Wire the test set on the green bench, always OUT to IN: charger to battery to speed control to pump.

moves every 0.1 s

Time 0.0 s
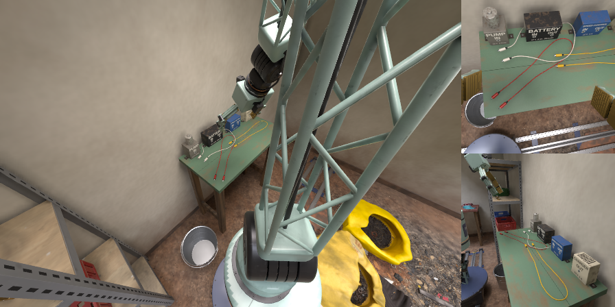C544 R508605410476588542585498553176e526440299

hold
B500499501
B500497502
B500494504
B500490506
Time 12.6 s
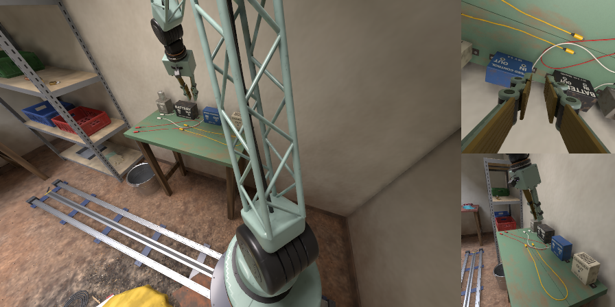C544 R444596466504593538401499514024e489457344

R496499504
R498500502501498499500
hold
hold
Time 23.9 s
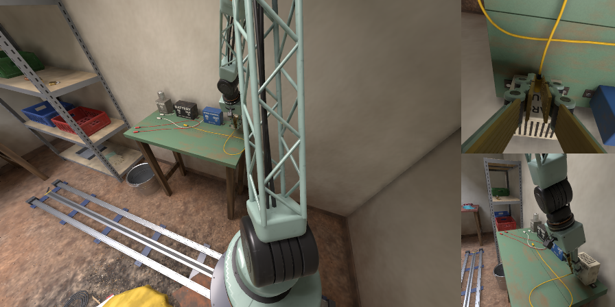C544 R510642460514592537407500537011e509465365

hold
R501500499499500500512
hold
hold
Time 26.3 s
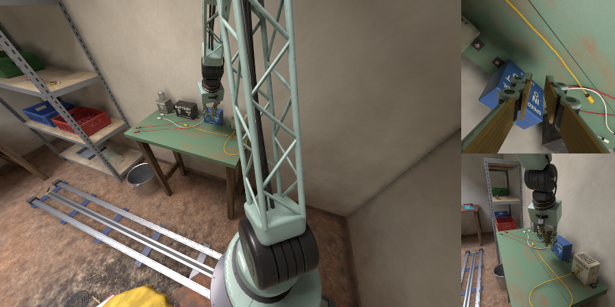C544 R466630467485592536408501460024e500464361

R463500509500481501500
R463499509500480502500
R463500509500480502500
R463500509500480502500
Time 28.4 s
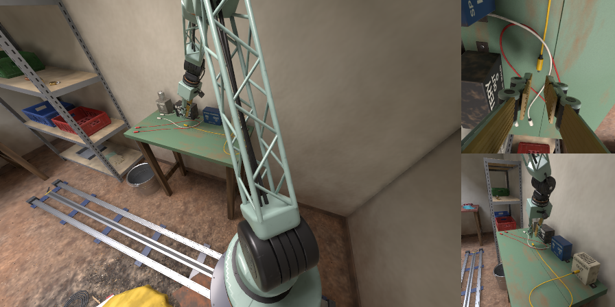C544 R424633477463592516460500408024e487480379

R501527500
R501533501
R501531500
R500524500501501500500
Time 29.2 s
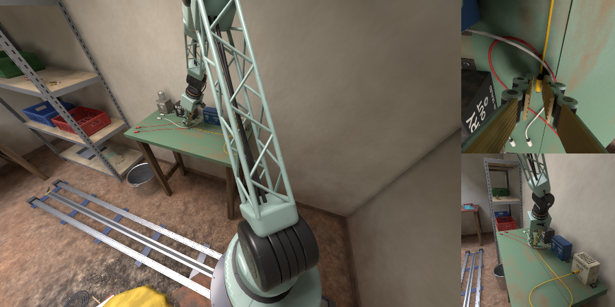C544 R425650477463591516460500408017e484487386

R500503499500500500500
hold
hold
R500502499500500500483
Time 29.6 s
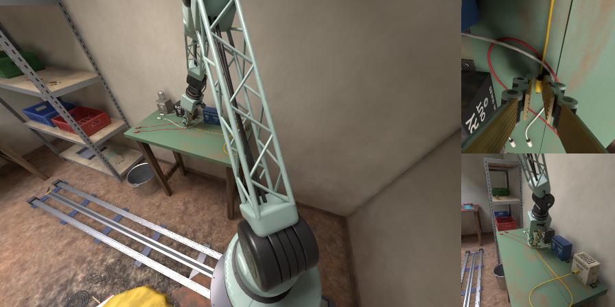C544 R425650477463591516460500408017e485487387

hold
R499502499
hold
R500502500
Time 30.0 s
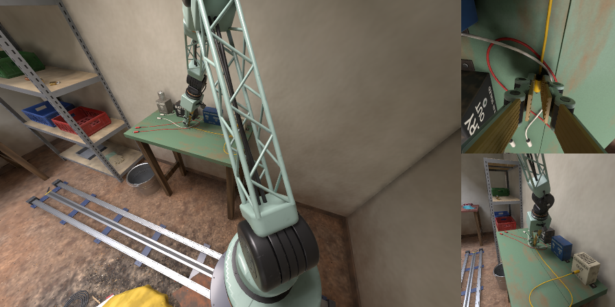C544 R424650477463591516460500409011e484487386

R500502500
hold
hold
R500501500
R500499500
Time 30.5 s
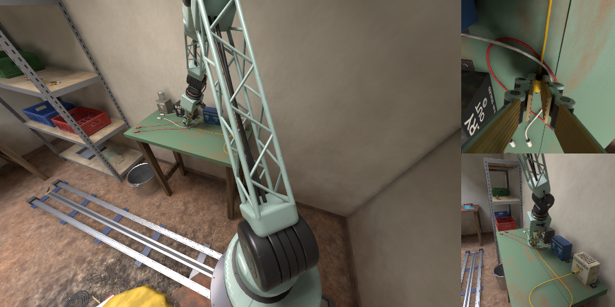C544 R424650477463591516460500409011e485487386

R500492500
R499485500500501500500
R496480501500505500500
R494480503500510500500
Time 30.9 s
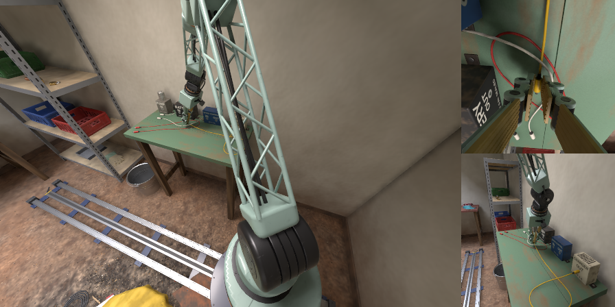C544 R424644477463591518455500411013e485484383

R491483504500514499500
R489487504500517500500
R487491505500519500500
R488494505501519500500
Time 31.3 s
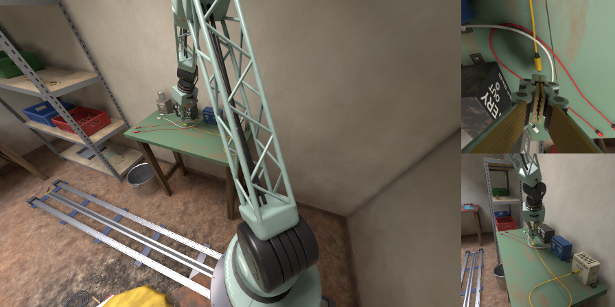C544 R419639479469591526434499425000e481481378

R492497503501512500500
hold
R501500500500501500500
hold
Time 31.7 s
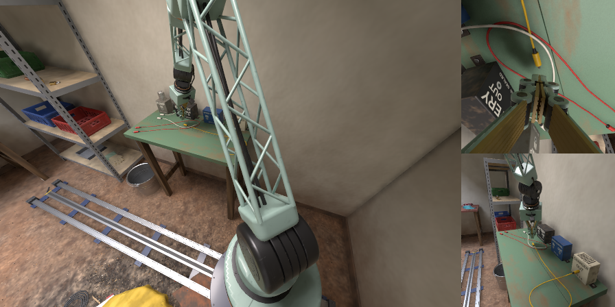C544 R418638479471591529428500430000e479481376

R500500500
R500500500500500500524
hold
R500498500
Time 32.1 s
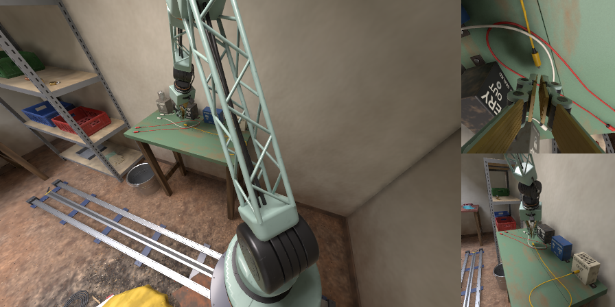C544 R418638479471591529428500430012e479481376

R501496499500497500500
R503492499500494500500
R506490498500490500500
R508490497500487500500
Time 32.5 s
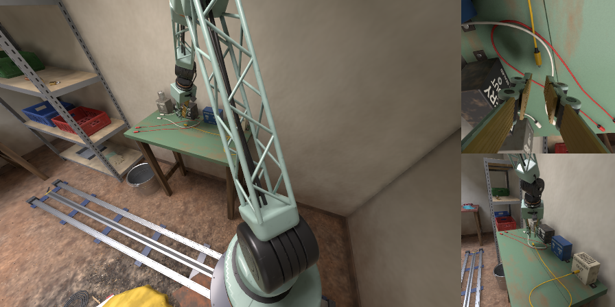C544 R419635479469591526436500423024e481479376

R510493498500485500500
R510496498499484500500
R508499498499486500500
R506498498499490500500
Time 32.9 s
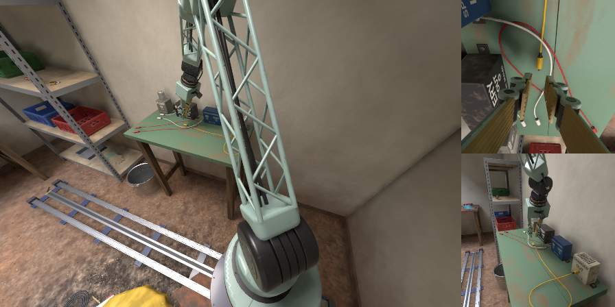C544 R423633478464591519454500411024e486479378

R504498499500494500500
hold
hold
hold
R500502500500500500494
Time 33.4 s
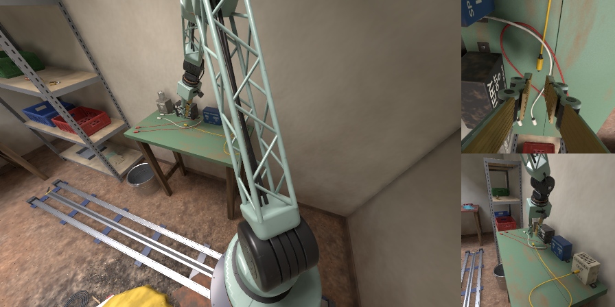C544 R424633478463591518457500410024e487479378

R500506500499500499500
R500516500
R500526500499500498500
R500533500499500498500
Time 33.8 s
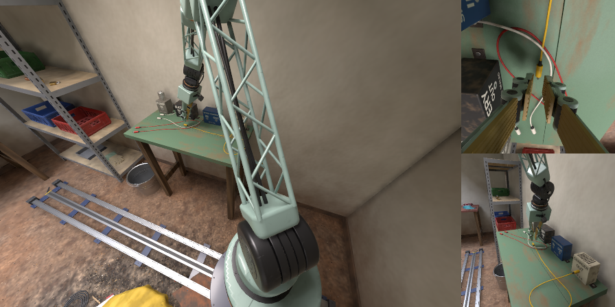C544 R424641478465592516457500410018e485482381

R500533501499500498500
R501525501
R500516500
R500507499
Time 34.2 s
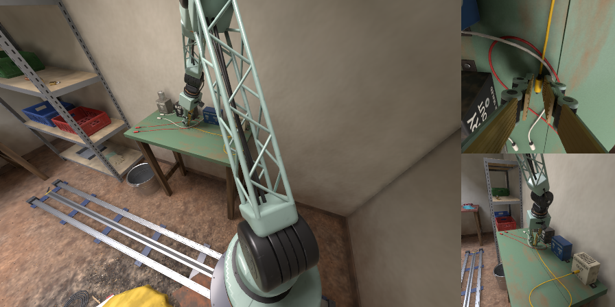C544 R424650478466593515457499410018e483488387

hold
R500502500500500499500
hold
hold
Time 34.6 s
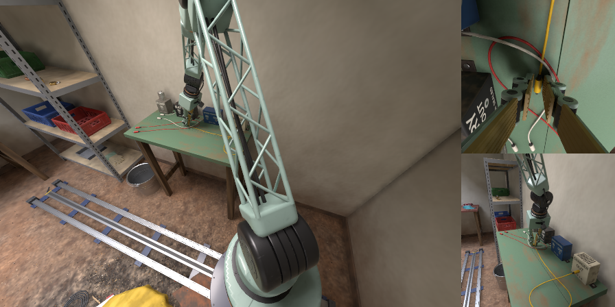C544 R424650478467593515457500410018e482488387

hold
R500502500500500500482
R500502499
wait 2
R500502500
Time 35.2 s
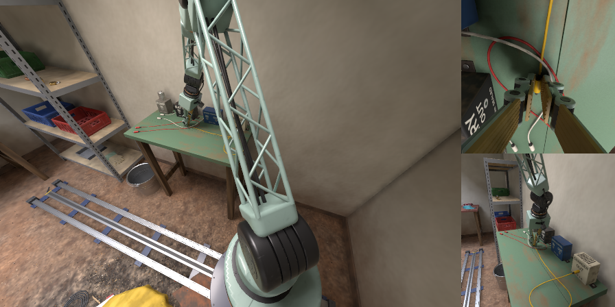C544 R424650477467593515457500410011e482488386

hold
hold
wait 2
R498500501
R494497503
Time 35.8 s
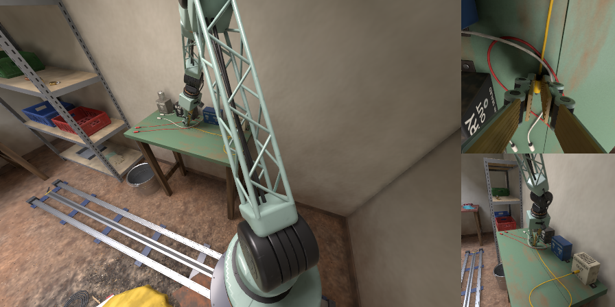C544 R424650478467593515457500410011e482488386

R489493506500501500500
R485489507501503500500
R484487508501507500500
R485487506501512500500
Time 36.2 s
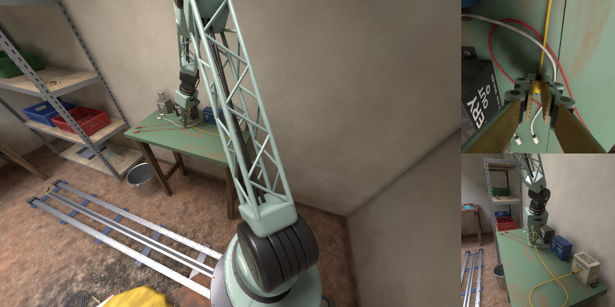C544 R418646480468593517453500412011e479488385

R488489504501516500500
R490491504501518500500
R491493504501519500500
R490495504500520500500
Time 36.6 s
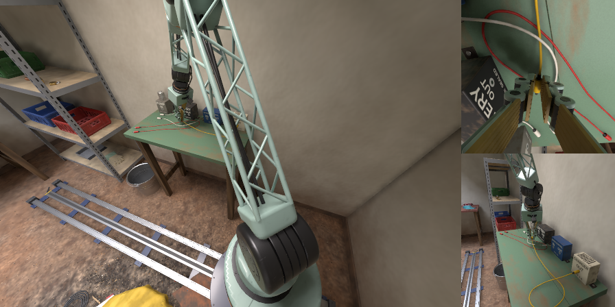C544 R413642482473593525432500427011e475486381

R491497503500520500500
R491498503501520500500
R491499503501520499500
R491498503500520499500
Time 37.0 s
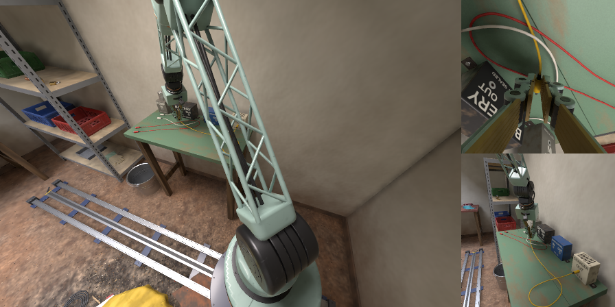C544 R410641484481593531414500450011e469486378

R491499504500520499500
R491498504501520500500
R490498503501520500500
R491498503501520500500
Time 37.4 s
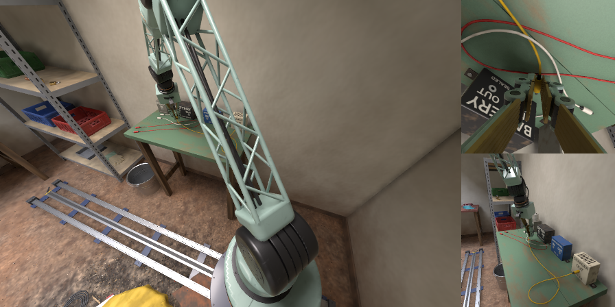C544 R406640485491593535403500477011e463489377

R491498503500520500500
R492497503500520500500
R491496503500519500500
R491496503501519499500
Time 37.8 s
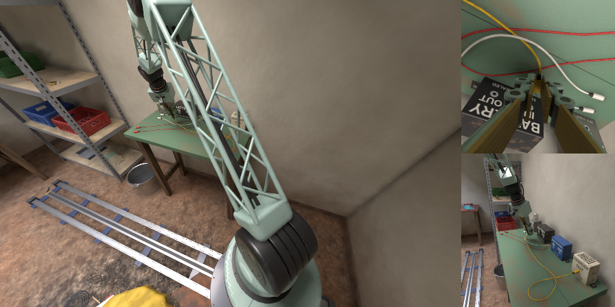C544 R402639486501593536400499506011e456492377

R491497504501519499500
R492498505501518500500
R495500507500516500500
R500505512500510500500
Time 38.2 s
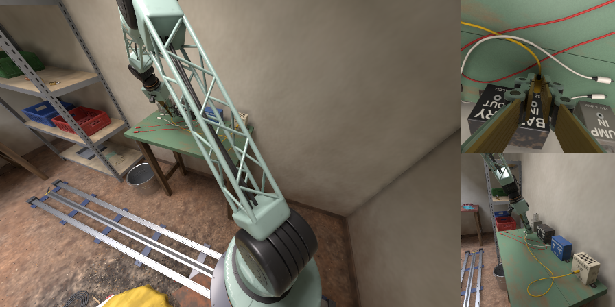C544 R399638489511593534405500532011e450498379

R503508517501505500500
R505508517501502500500
R505507514
R503504508
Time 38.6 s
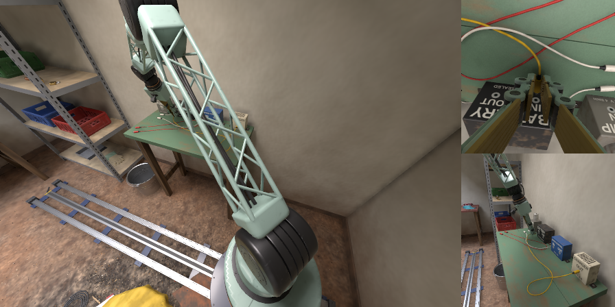C544 R401641495514593533407501536011e449504383

R501503504
hold
R500500500
hold
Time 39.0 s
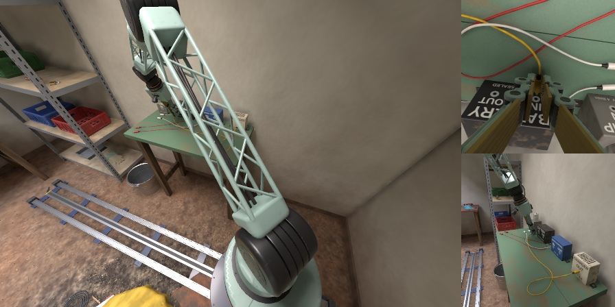C544 R401642496513593534407500536011e449504384

hold
hold
R500500502
R501500505
R502500506
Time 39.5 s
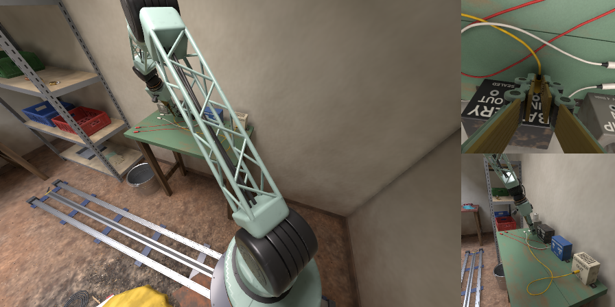C544 R401642497514593534407500536011e449505384

R502500505
R502499505
R502499505
R502500505
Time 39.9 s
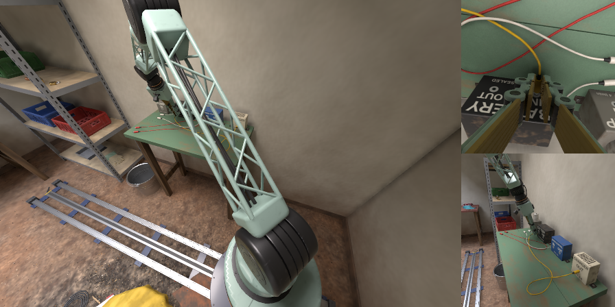C544 R402642499513593534407500536011e450506386

R502500505
R503500506
R503499507
R503499508
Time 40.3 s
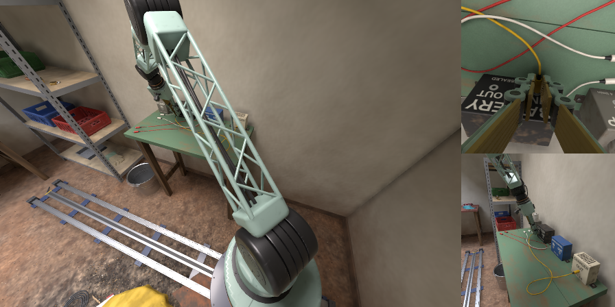C544 R403642500513593533407501536011e450507387

R503500509501500500500
R504500510
R503500509
hold
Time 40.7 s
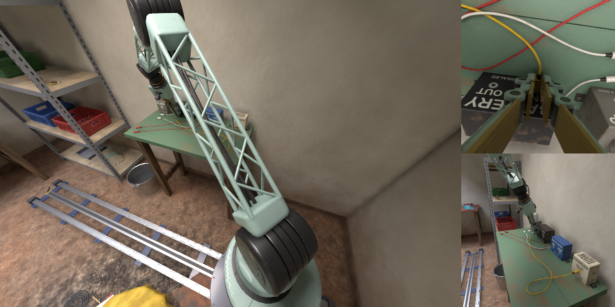C544 R403642502513594531407500536011e451508388

R503500508
hold
hold
R501500504
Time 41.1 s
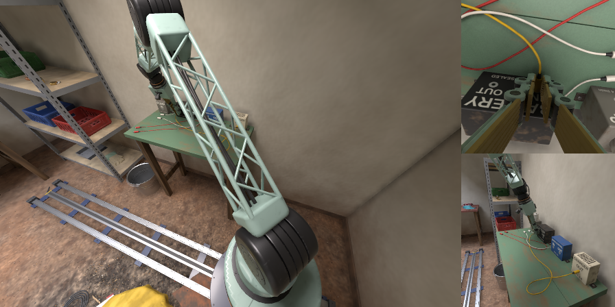C544 R403642502513594532407500536011e451508388

R500501500
R500501499
R500501499
hold
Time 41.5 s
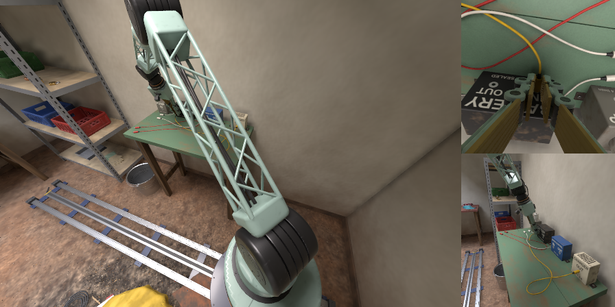C544 R402642501513593534407500536011e450507386

hold
R501501500500500500512
R501500500
hold
